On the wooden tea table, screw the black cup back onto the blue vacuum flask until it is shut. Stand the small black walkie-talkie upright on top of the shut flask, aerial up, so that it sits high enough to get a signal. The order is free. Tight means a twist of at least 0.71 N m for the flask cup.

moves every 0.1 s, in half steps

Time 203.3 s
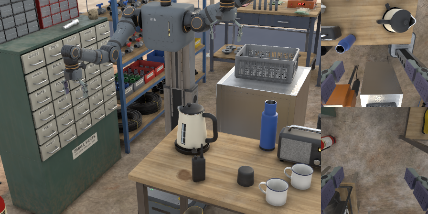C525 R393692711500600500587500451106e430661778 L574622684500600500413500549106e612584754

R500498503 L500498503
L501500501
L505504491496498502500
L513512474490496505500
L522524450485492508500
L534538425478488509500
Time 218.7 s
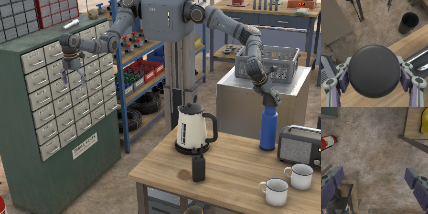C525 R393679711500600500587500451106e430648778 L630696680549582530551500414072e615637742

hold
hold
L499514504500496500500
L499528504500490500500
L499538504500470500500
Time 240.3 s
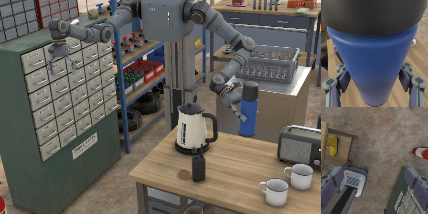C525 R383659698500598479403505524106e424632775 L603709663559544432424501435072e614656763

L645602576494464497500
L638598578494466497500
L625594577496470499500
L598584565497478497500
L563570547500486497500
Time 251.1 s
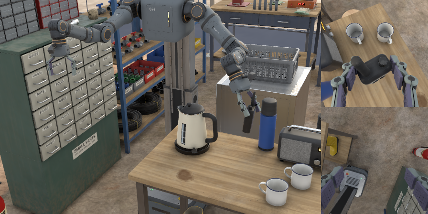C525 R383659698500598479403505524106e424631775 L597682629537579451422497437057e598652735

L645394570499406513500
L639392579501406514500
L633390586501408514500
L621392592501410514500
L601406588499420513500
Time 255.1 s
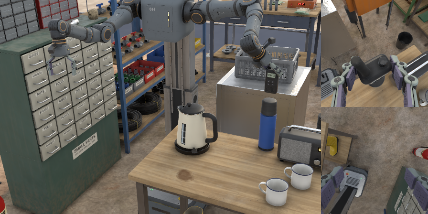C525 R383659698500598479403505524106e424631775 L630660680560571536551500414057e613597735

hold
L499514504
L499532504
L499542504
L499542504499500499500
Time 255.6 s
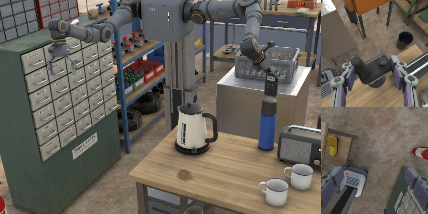C525 R383659698500598479403505524106e424631775 L630665680561571536551501414057e612597734

L499536504
L499532504
L499522504
hold
hold
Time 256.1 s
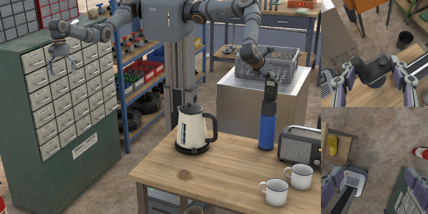C525 R383659698500598479403505524106e424631775 L630670680561570536551500414057e610596732

hold
hold
L500502503500500500540
L500502503500500500540
L500500503500500500540
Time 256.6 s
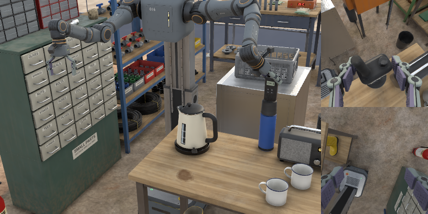C525 R383660698500598479403505524106e424631775 L629671680561570536551500414070e609596731

L499498504499500501538
hold
hold
L500498506500500500500
hold
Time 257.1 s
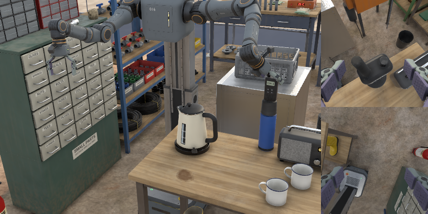C525 R383659698500598479403505524106e424631775 L629671680561571536551500414103e610596732

L499494501
L484482494
L468466484
L451450474
L438438467
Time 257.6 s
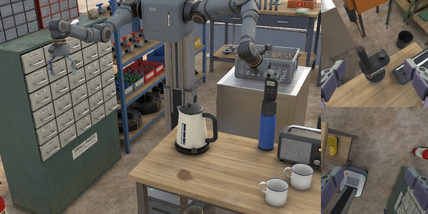C525 R383659698500598479403505524106e424631775 L625666677561571536551500414103e606592729

L430432463
L430430463
L438436467
L448446474
L465464485
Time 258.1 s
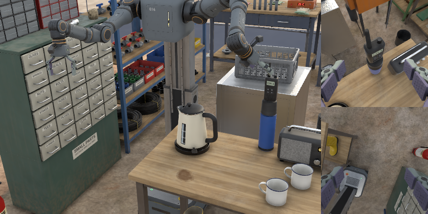C525 R383659698500598479403505524106e424631775 L613654670561571536551500414103e592582724

hold
L493492499
hold
hold
hold
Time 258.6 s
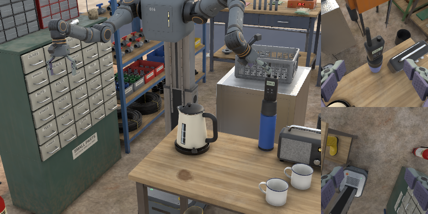C525 R383659698500598479403505524106e424631775 L611653669561571536551500414103e589580723

hold
hold
hold
hold
hold
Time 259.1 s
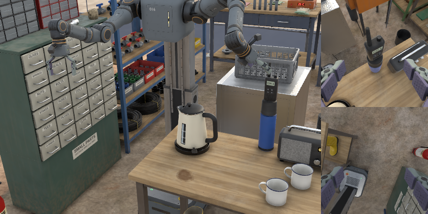C525 R383659698500598479403505524106e424631775 L611653669561571536551500414103e589580723

done
